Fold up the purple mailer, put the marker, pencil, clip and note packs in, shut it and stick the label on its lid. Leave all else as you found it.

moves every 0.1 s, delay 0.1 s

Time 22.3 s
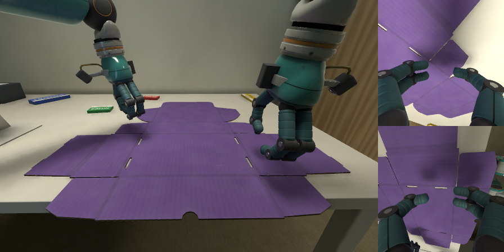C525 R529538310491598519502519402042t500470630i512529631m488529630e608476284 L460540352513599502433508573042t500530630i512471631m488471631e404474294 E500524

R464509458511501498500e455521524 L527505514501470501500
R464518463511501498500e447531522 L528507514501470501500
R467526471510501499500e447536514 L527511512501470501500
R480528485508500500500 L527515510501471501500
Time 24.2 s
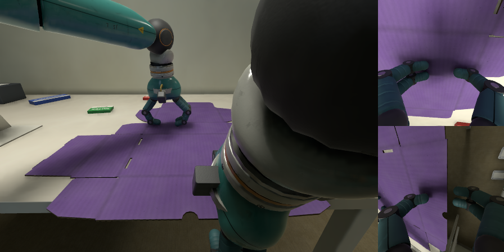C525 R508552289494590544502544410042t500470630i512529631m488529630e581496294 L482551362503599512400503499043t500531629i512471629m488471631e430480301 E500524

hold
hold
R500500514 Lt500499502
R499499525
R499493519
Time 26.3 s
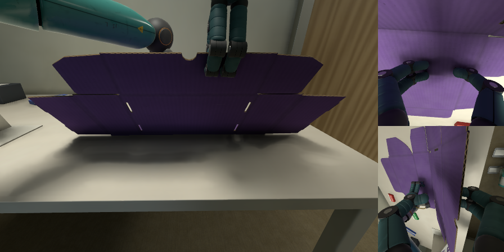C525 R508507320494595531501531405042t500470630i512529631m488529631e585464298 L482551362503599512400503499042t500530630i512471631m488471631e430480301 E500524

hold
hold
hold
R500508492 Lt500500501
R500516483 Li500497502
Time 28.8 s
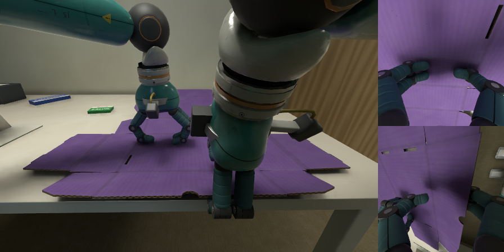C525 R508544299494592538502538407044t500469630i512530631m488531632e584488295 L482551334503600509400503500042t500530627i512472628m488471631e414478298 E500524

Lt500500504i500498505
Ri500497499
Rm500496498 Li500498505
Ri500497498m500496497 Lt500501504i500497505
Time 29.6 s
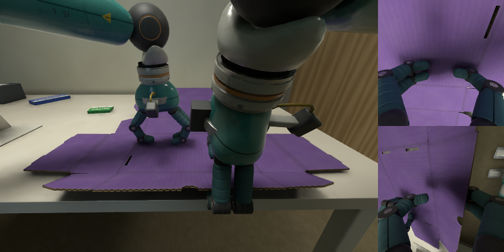C525 R508543299494593535502535406043t500469630i512529631m488530631e584486296 L482550334503600509400503500041t500530629i512472630m488471631e414478298 E500524

R492482524488502495500
R494485529m500496498 Li500495505
R498490531m500496498e498487503 L499511500t500502503i500495504
R500497532499501500500
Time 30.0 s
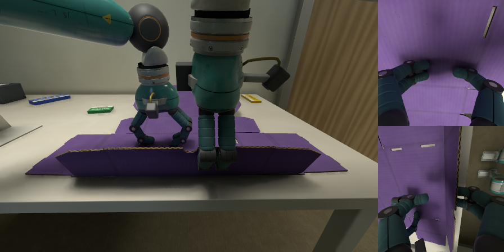C525 R505535307499598522502522402043t500469630i512530631m488530630e580480298 L482551334503600509400503500041t500529630i512472631m488471631e414478298 E500524

R500502532
R501506527i500497499
R501509523i500497499m500496499 Li500494504
R501511519 Lt500503503
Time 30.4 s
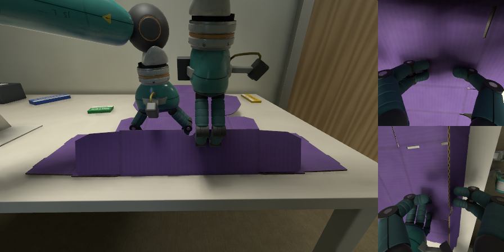C525 R505535319499598521501521402043t500469630i512529630m488529629e580478299 L482551334503600509400504499041t500529630i512472631m488471631e414478298 E500524

R501511516
R501510512m500497500
R501508508 Li500494503
R502507507m500498501 Li500493503
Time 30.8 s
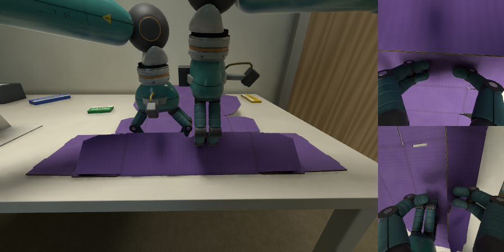C525 R505538325499598520502520402042t500469630i512529629m488528629e579479299 L482551334503600509400503499041t500529630i512472631m488471631e414478298 E500524

R502506506i500498501 Lt500504503
Rm500498502
hold
R502503503m500498502
R502495495i500497501 Li500493503
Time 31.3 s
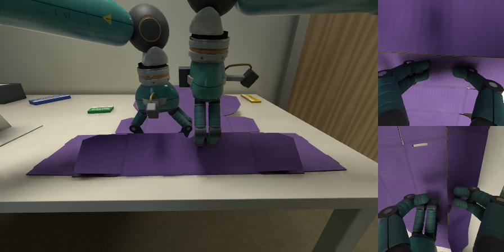C525 R505539325499598520502520402043t500469630i512529630m488529629e579480299 L482551335503600509400503499041t500529630i512471631m488471631e414478298 E500524

R501486487i500497501m500498502 Lt500505503
R501480480i500500501
R502477478i500501500
R501475481m500499500 Lt500505503i500492504
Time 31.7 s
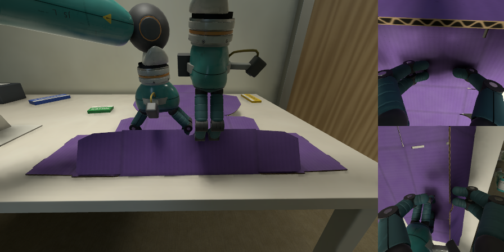C525 R505533319499598521501521402041t500469630i512528631m488528632e580477299 L482551334503600509400503499041t500529629i512471630m488471631e414478298 E500524

R501479490498500500500 L499505500
R500496509492499503500i500501500m500501499 L499489500
R500511525488499507500 L495476502t500505503
R500517530486499508500m500502499 L482475509t500499499i500501499
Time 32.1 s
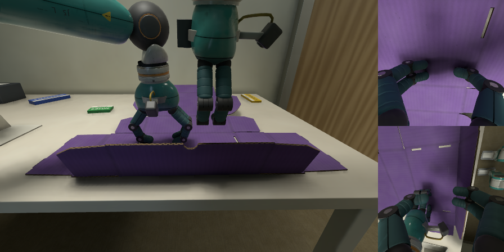C525 R505525316497599516502516401041t500469630i512529631m488527632e581473299 L482549334503600508400503499047t500533631i512467633m488471631e414477298 E500524

R500519525488499507500 L471483513t500497498i500505497
R499527514493500504500 L465489516i500506497
R500534504 L465490516
R501536500 L466489516t500499499
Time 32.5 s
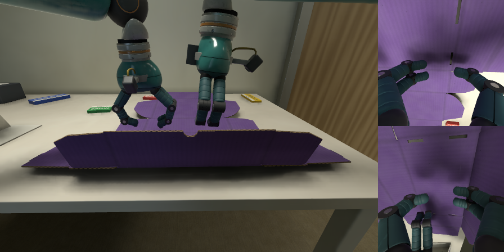C525 R504534325488599499502500400042t500469630i512529631m488529631e581480298 L471540339503600509400503500045t500531630i512469632m488471631e406472295 E500524

R500533500 L470491516501500498500
R500525500 L480496517503501492500
R500519499 L488500517505501486500
R500515500 L492502518506501484500
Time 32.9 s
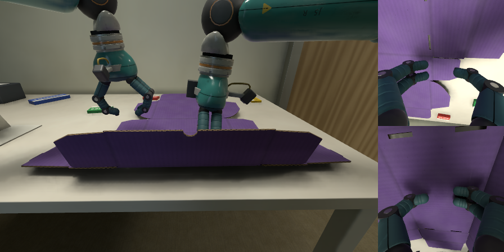C525 R504547325488599499501499400042t500469630i512529631m488529631e581487296 L459537346509599511400509500043t500531629i512470631m488471631e398470291 E500524

R500513500 L493502518506501483500
R501510500 L493502518506500483500
L492503519506500483500
R501509500i500500503 L492503520506501483500
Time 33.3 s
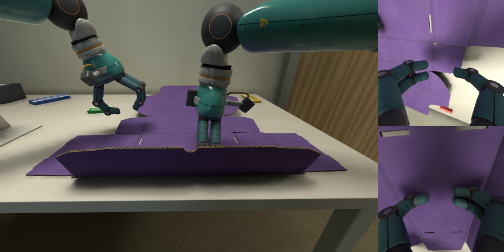C525 R504551326487599500501500400043t500469629i512529628m488529630e580489296 L456537354533592519406533503043t500530629i512470631m488471631e390476286 E500524

Ri500500504 L492503519506501483500
Rt500501501 L493503519506501483500
Ri500500505 L493503519506501483500
L493503519507500483500
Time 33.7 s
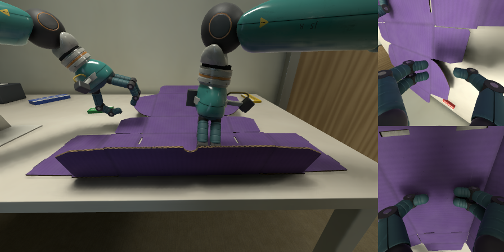C525 R504551326488599500501500400043t500469629i512529628m488529630e580489296 L454538361553581525416553507043t500530629i512470631m488471631e387484282 E500524

L493504519507500483500
Ri500501506 L492504519506501483500
Rt500500501 L494503517505501485500
L497502510503500492500
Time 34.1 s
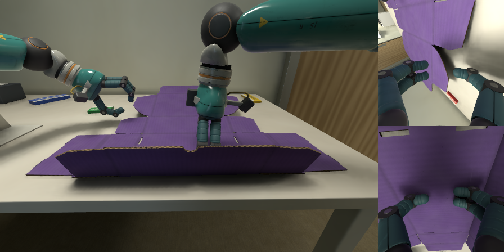C525 R504551326488599499501500400042t500470629i512529628m488529630e580489297 L451538371574559532435574515043t500530629i512470631m488471631e390495280 E500524

Ri500501506
Rt500500502i500502507 L500500501501500500500
L500501501
Ri500502507
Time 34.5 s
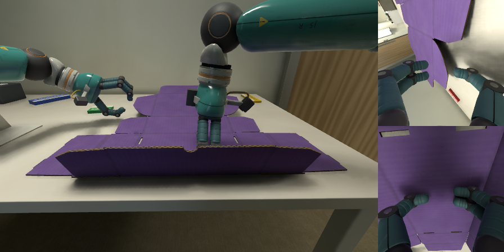C525 R504550326488599499501499400042t500470629i512529629m488529631e580489297 L450538373578552534440579517043t500530629i512470631m488471631e392498281 E500524

Rt500500501 L500501502498498501500
Ri500503507 L501501503495492503500
L501500505492487505500
L501500506490485506500
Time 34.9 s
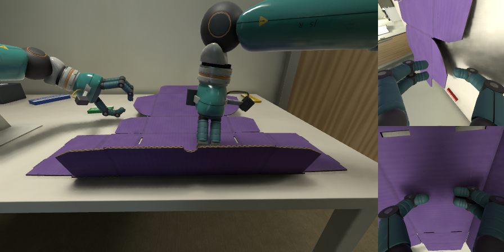C525 R504550326488599499501499400042t500470630i512529630m488529631e580488297 L450538374576555536438578512043t500530629i512470631m488471631e391496281 E500524

L501501506490485506500
Rt500500499i500504507 L501501506490486506500
L501501506490485506500
L501500506490485506500
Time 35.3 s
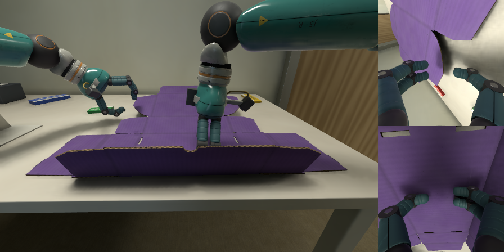C525 R504550326488599499501499400042t500470630i512528630m488529631e580488297 L450539376561567542431571486043t500530629i512470631m488471631e389488282 E500524

Ri500505507 L501501506490485505500
L501501506489485505500
Ri500506507 L504505508490487507500
L511515514491492509500
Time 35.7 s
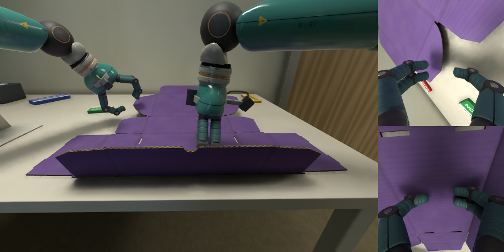C525 R504550326488599499501499400042t500470629i512528630m488529631e580488297 L450539378545578543432562460043t500530629i512470631m488471631e392480287 E500524

L518521518492497509500
Ri500507507 L522513518
L521500515500500501500
L512491508504500495500
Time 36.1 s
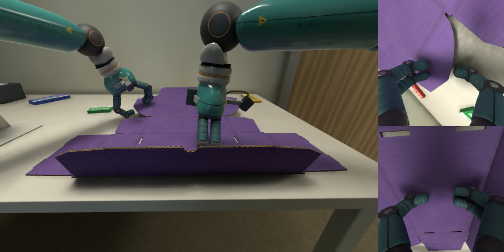C525 R504550326488599499501499400042t500470629i512529630m488529631e580488297 L455545384533586538429549450043t500530629i512470631m488471631e408480295 E500524

Ri500507507 L503487502507500490500
L498486498509500487500
L499486497510500485500
L499486497511500485500
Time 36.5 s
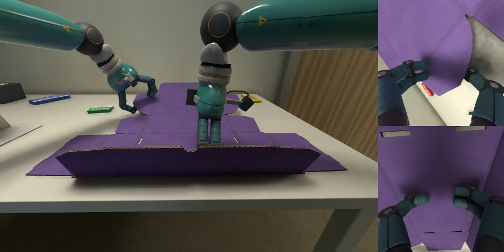C525 R504550326488599499501499400042t500470629i512529630m488529631e580488297 L460540386543578545436562455043t500531629i512470631m488471631e403482293 E500524

L499487498511501485500
Ri500508507 L500488498510501484500
L500491499509500486500t500499500
L500495500
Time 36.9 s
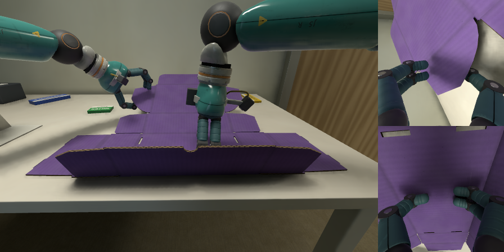C525 R504550326488599499502499400042t500470629i512529630m488529631e580488297 L460533385559558556452581467043t500531630i512470631m488471631e394488286 E500524

L501499501502500498500
L501500501
hold
L500501501500501499500i500505500m500505500
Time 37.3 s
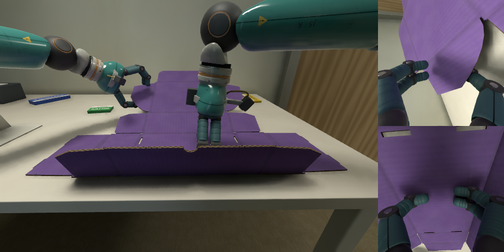C525 R504550326488599499502499400042t500470629i512529630m488529631e580488297 L460531385563551559458586471043t500530630i512470631m488471631e392491284 E500524

Ri500508507 L502500501501504497500
L504498502503507494500i500505500m500505500
L504497502504508493500i500505500m500505500
L504499500505508495500i500505500m500505500
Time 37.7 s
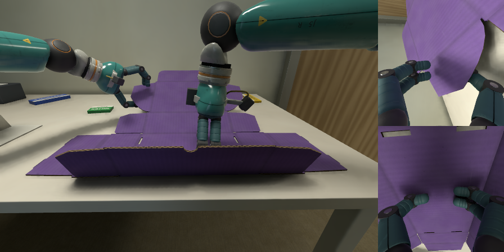C525 R504550326488599499502499400042t500470629i512529630m488529631e580488297 L461530385568546556460588475038t500530630i512475631m488475631e394495283 E500524

L503501496507510499500i500505500m500505500
L503504493509511504500i500505500m500505500
L502506491510511506500i500505500m500505500
L502506491510511506500i500505500m500505500
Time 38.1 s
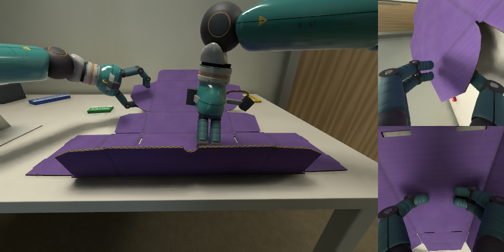C525 R504550326488599499502499400042t500470629i512529630m488529631e580488297 L463530383577539550460591491032t500530630i512480631m488481631e397501283 E500524

L502506491510511505500i500505500m500505500
L502506491510511505500i500505500m500505500
Ri500509508 L502505491510511506500i500505500m500505500
L502505491509511506500t500504502i500505500m500505500
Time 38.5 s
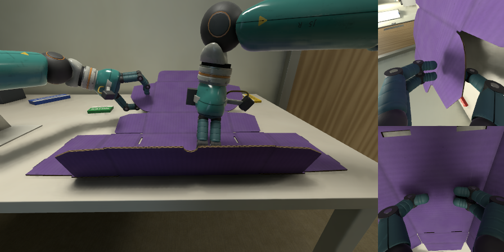C525 R504550326488599499502499400042t500470629i512529630m488529631e580488297 L464532378582539543452587512027t500530630i512486631m488486631e397504281 E500524

L502505491509511506500i500505500m500505500
L505505491510511504500t500504502i500505500m500505500
L514504490510509501500i500505500m500505500
L519502489510508498500t500497499i500502498m500502498
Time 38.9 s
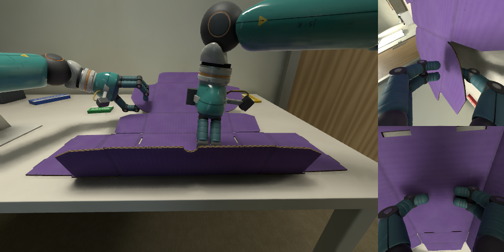C525 R504550326488599499502499400042t500470629i512529630m488529631e580488297 L465534374584540536449580531025t500533632i512491631m488491631e398505281 E500524

L515498491511508497500t500489496i500506495m500505495
L509496493511508497500t500481492i500510492m500510492
L503495495511507498500t500479491i500512492m500511492
L501494495511507499500t500486494i500508495m500508495
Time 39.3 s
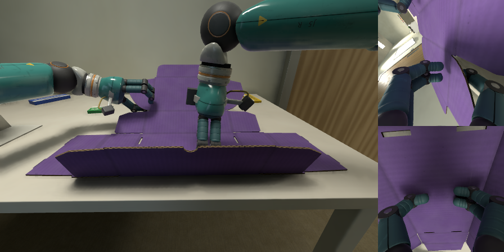C525 R504550326488599499502499400042t500470629i512529630m488529631e580488297 L472533369590531530457574552011t500526629i512498627m488498627e400509280 E500524

L500494494511507500500t500485493i500513496m500512497
L499494494511507501500
L500495494511507502500t500484492i500513494m500512496
L501495494511507503500t500482489i500513491m500511494
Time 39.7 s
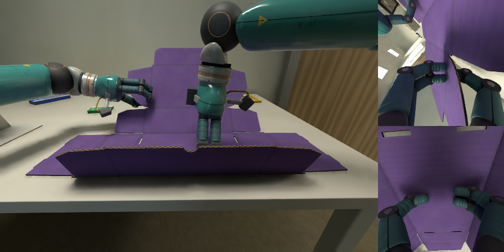C525 R504550326488599499502499400042t500470629i512529630m488529631e580488297 L472530366593526525464564568000t500520628i512503628m488504626e401510279 E500524

L501495494510506503500
L502496495508505502500
Ri500510507 L501498497505503501500
hold
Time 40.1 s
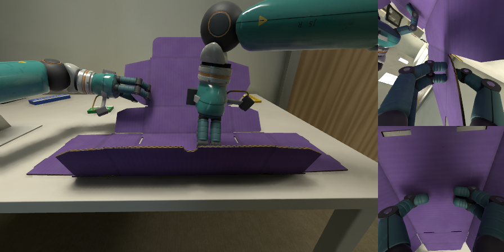C525 R504550326488599499502499400042t500470629i512529630m488529631e580488297 L472528363594525521469553579000t500520629i512503629m488504627e400510279 E500524

L501500501500500501500
hold
hold
L501498497504502502500i500513489
L501496494508505502500
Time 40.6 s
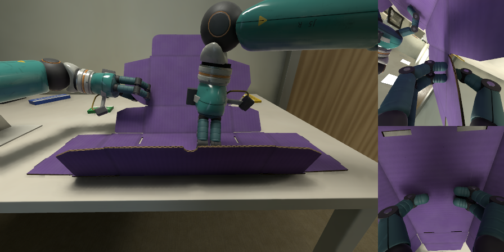C525 R504550326488599499502499400042t500470629i512530630m488529631e580488297 L472528363595525520470551581000t500520629i512503629m488504627e400510279 E500524

L502495492510506502500
L502495491511506503500
L502495488513507503500
L501494485516508503500
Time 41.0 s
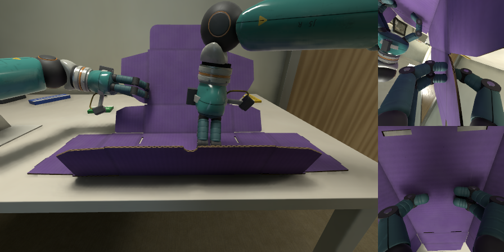C525 R504550326488599499502499400042t500470629i512530630m488529631e580488297 L472526359595525516475539589000t500520629i512504628m488504626e398510278 E500524

L501495483517507503500
L502496483517506503500
L502497482517505503500t500483490i500513488m500510495
L502498482518505503500
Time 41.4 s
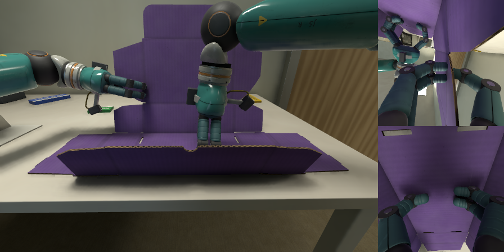C525 R504550326488599499502499400042t500470629i512530630m488529631e580488297 L472524352596525512484515598000t500520628i512504628m488504626e395512273 E500524

L502499482518505503500
L502500483516504503500
L502500489510502502500
hold
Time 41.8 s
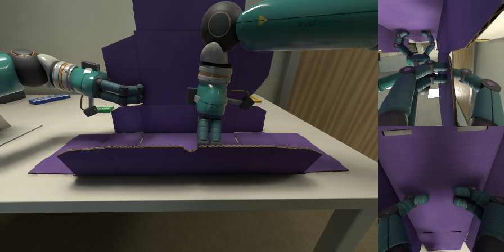C525 R504550326488599499502499400042t500470629i512530630m488529631e580488297 L472523344596525512490489599000t500520628i512504628m488504626e390515267 E500524

hold
hold
R500495501501499500500
R504481502501499501500 Li500513487m500509495
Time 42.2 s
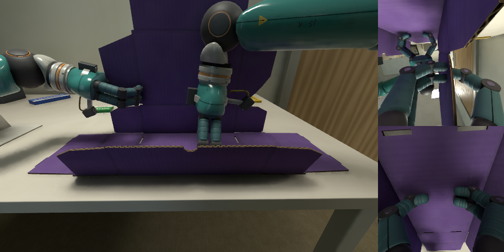C525 R505550326488599498502499400042t500470629i512530631m488529631e580488297 L472523343596525512491486599000t500520628i512504628m488504626e390516266 E500524

R522479501503500507500 L502500501500500501500
R543484497503501512500i500494496 L500501499501500501500
R552489495503501515500i500491494 L501502493505501502500
R552489495502501515500e563492460 L501503487509502502500
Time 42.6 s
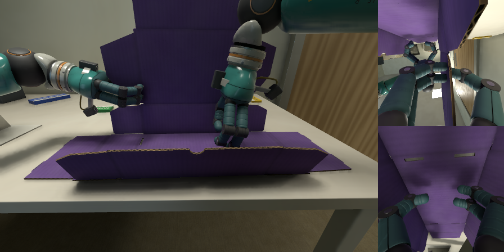C525 R517542326477597502502502400045t500470629i512535635m488529631e593485292 L472523342596525512492485599000t500519628i512504628m488505627e390515266 E500524

R551490495502501514500i500496497 L499506484512503502500t500484491i500515486
R552490495502501514500 L499507483513503503500
R552491495502501514500 L500508483513503504500
R551491496502501514500 L500511483512503506500
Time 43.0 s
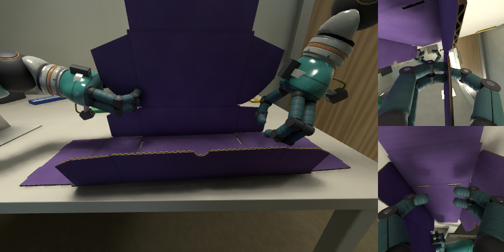C525 R539537324456590506499506400042t500470629i512530631m488529631e618482273 L472525335596526512497468595000t500519628i512504629m488505627e388518261 E500524

R551491496502501514500 L500514484512504507500
R548491497502500513500 L500516485511504507500
R530495499501500509500 L499518486510504507500
L499521488510504508500
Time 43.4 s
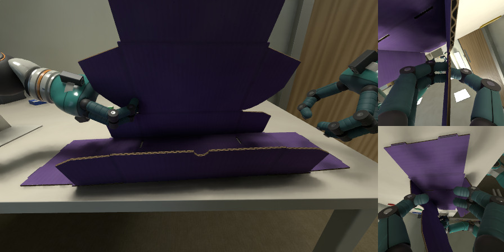C525 R560533322440579510496509400042t500470629i512530631m488529631e631475254 L473528328594531512505451587000t500519628i512505628m488504627e384519256 E500524

R500501501 L499523490510503508500i500514485m500510494
L500520490510504507500
L500520490509504507500
L500521491508504507500
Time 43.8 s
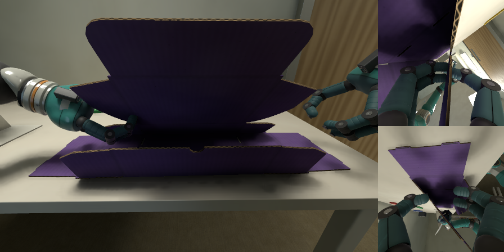C525 R560532322438578510496509400042t500470629i512530631m488529631e632475252 L472534323592538513515437576000t500520629i512505628m488504627e383520252 E500524

L500518494504503505500
L501514496t500481489i500508494m500511492
hold
hold
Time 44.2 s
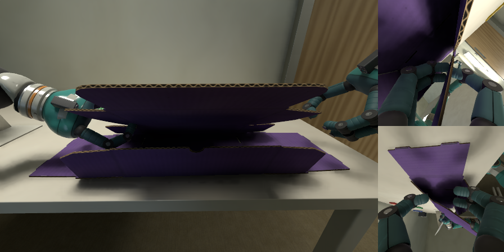C525 R560533322438578509496509400042t500470629i512530631m488529631e632475252 L472537322590540514520431570000t500522629i512507627m488504628e382520250 E500524

hold
hold
R500501501
R500501500
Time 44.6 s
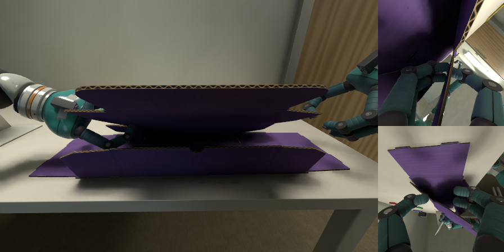C525 R560533322438578509496509400042t500470629i512530631m488529631e632475252 L472537321590541514520431570000t500522629i512507627m488504628e382520250 E500524

hold
hold
hold
hold
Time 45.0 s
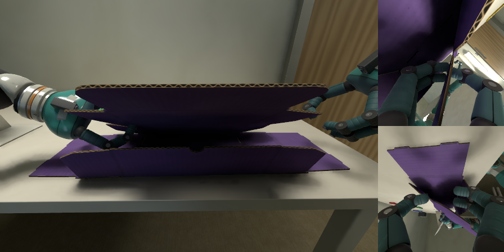C525 R560533322438578509496509400042t500470629i512530631m488529631e632475252 L472537321590541514520431570000t500522629i512507627m488504628e382520250 E500524

L501509500
hold
L501505502494499500500
R500501501 L501498506490497498500
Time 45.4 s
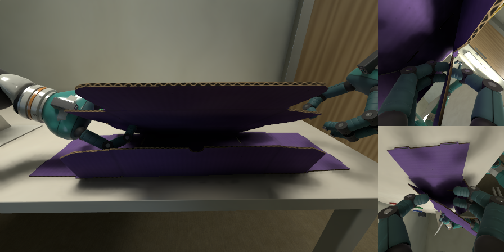C525 R560533322438578509496509400042t500470629i512530631m488529631e632475252 L472537321590541513520432570000t500522629i512506627m488504628e382520250 E500524

L501492510487496495500
L500489513486495494500i500509492
L500488514486495494500t500480488
L500488515486495494500
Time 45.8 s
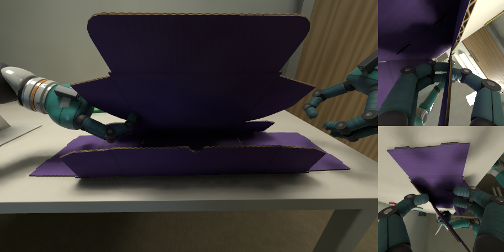C525 R560533322438578509496509400042t500470629i512530631m488529631e632475252 L472533325593536513511443581000t500520629i512505627m488504628e383519252 E500524

L500491512488496495500
L500496507
hold
hold
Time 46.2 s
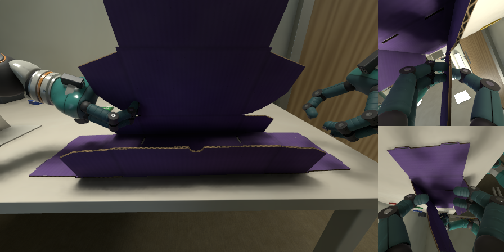C525 R560533322438578509496509400042t500470629i512530631m488529631e632475252 L472529329594532512505453588000t500519629i512504628m488504628e384518256 E500524

hold
L499498504502501496500t500490495i500506496m500506496
L499495509503501493500t500500501i500501500m500501500
L500494510499499495500t500502500i500499500m500499500
L500494509493498498500t500503499i500498500m500497500
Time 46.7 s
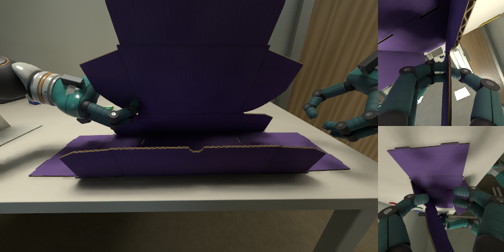C525 R560533322438578509496509400042t500470629i512530631m488529631e632475252 L472528330595529512504451587000t500519629i512504628m488504628e386520256 E500524

L500495509491498498500t500503499i500496500m500495500
L500496509491498498500t500505499i500486501m500486501
L500497508490497499500t500512500i500475502m500479502e504499507
L500497508490497499500t500517504i500473502m500475502e503498506
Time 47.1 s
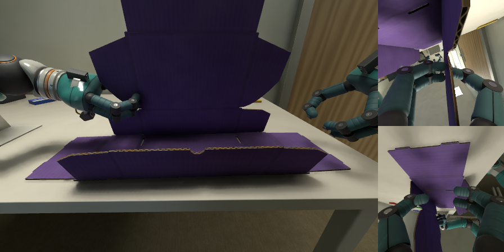C525 R560533322438578509496509400042t500470629i512530631m488529631e632475252 L472526334596525512499460591005t500523629i512501628m488501628e387519260 E500524

L500497508491497499500t500512505i500480502m500480502
L500497508491498499500t500505504m500487501
L500498508490498499500i500495500m500493500
L500498508490497499500t500498501
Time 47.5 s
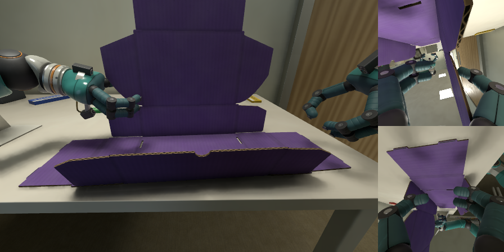C525 R560533322438578509496509400042t500470629i512530631m488529631e632475252 L472524338596526512495475597048t500539634i512473631m488474631e388517263 E500524

L500499508491497499500t500498501
L500499508491497499500t500498500
L501499509491498499500
L500499509491498499500
